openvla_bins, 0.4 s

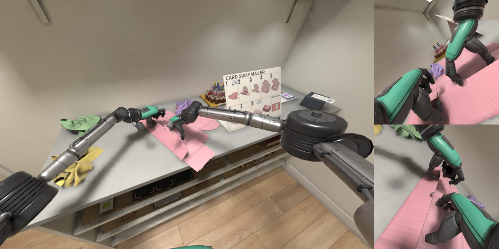R -54 45 668, -1 74 67, -65 -51 56, 81, tips 14 1 125, 21 93 125, 4 99 125, -12 94 122, -27 95 107. L -151 -17 692, 26 48 84, -61 75 -24, 29, tips 15 -17 106, 16 -78 107, 6 -44 74, -10 -40 66, -21 -39 60. Base. Head -6 33. Camera 489, 1 -75 -66

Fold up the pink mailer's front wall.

128 128 128 128 128 128 177 129 128 128 128 128 128 127 124 128 128 128 128 128 128 128 108 131 103 128 132 130 84 128 129 128 128 128 128 128 128 128 128 128 128 128 128 128 128 128 128 128 128
